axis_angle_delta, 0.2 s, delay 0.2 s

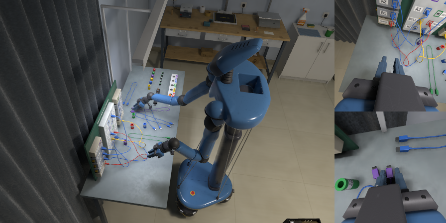R 737 -354 19, 70 5 -72, 8 -100 0, 27. L 466 309 252, 71 0 -71, 0 -100 0, 22. Base. Camera 276 1291 1686, 6 -70 -71, -99 -14 5

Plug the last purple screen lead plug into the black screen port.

right position: 0.3 0.3 -0.1; rotation: -0.06 -0.35 -0.93 2.4
left position: 0.0 0.0 0.0
base: 0.0 0.0 0.0
